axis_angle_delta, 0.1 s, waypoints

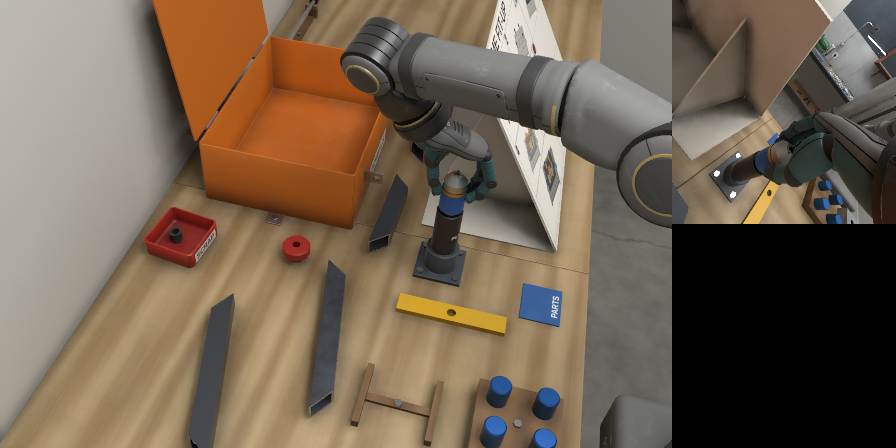R 411 -239 1004, 0 -1 -100, -99 -17 0, 27, tips 13 19 105, 20 58 106, 5 58 106. Base. Camera 388 436 1608, 17 -68 -71, -96 -27 3

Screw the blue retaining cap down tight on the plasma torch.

position: 0.0 0.0 0.0; rotation: 0.00 0.00 1.00 16.0; gripper: 3.0; thumb: 0.0 -0.2 0.0; index: 0.0 0.2 0.0; middle: 0.0 0.2 0.0
base: 0.0 0.0 0.0
